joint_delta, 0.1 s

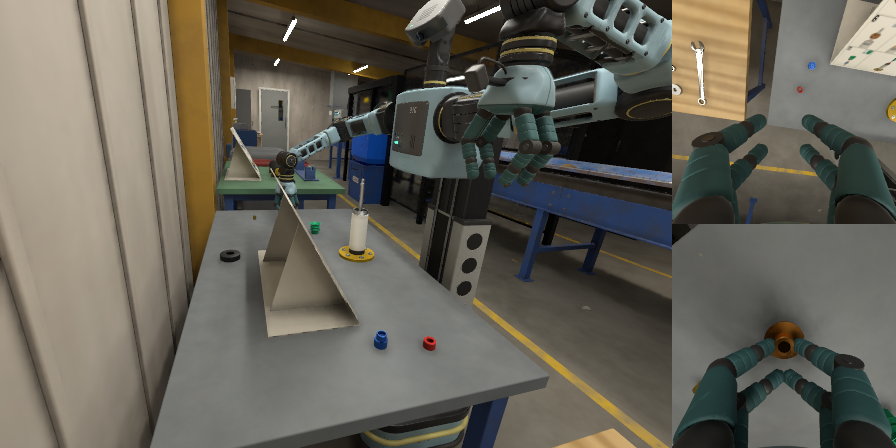R joints 63 71 -90 94 -101 66 51, 435 -393 31, 0 0 -100, -91 43 0, 15, tips 19 -15 131, 19 16 131, -19 6 128, -19 -7 128. L joints 73 130 -55 122 -69 102 -81, 220 498 351, 0 0 -100, 20 -98 0, 36, tips 19 26 131, 19 -26 131, -19 -26 131, -19 26 131. Torso joints 705. Base. Camera 549 858 401, -25 -92 -31, -97 24 6

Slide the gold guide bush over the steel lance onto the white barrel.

R514514509523504522502485t500509497i500485494m500494497r500505498 L500500499500500500500499i500500500m500499500r500499500 B500500500
